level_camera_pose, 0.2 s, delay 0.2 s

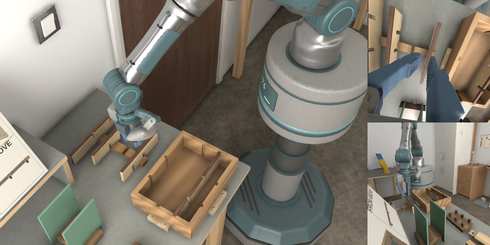R -136 1041 777, 7 99 9, 84 -1 -54, 18. Base. Camera 1151, 0 78 63, 100 0 0
R466760444507599509584499446018 B500500500

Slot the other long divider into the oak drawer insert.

R443761459502600503584500446022
